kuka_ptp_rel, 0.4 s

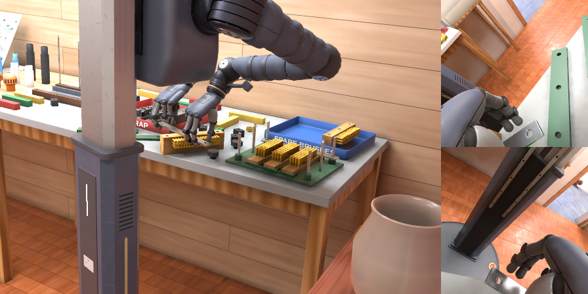R joints 67 6 -105 100 102 -73 -86, 234 52 65, 0 0 -100, -100 7 0, 37, tips 15 21 124, 23 73 125, 6 73 125, -10 40 66, -22 39 60. L joints 64 56 -101 122 93 -87 -118, 246 238 65, 0 0 -100, 100 -7 0, 39, tips 15 -20 125, 24 -73 126, 6 -74 125, -10 -40 66, -22 -39 59. Torso joints 740. Base. Camera -775 -1063 561, 66 68 -32, 73 -68 6

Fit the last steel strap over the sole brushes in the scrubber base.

R: PTP_REL {A1 -0.21, A2 0.14, A3 -0.03, A4 -0.13, A5 -0.17, A6 0.26, A7 0.17}
R: GRIP(4.3)
R: SET_thumb({thumb_x -0.1, thumb_y 12.5, thumb_z 0.1})
R: SET_index({index_x 0.1, index_y -10.0, index_z -0.8})
R: SET_middle({middle_x 0.1, middle_y -13.0, middle_z 0.2})
L: PTP_REL {A1 -0.10, A2 -0.08, A3 -0.03, A4 -0.17, A5 -0.08, A6 0.06, A7 -0.08}
L: GRIP(18.5)
L: SET_thumb({thumb_x -0.1, thumb_y -8.0, thumb_z -0.9})
L: SET_index({index_x 0.2, index_y 8.1, index_z -0.8})
L: SET_middle({middle_x 0.0, middle_y 6.0, middle_z -0.9})
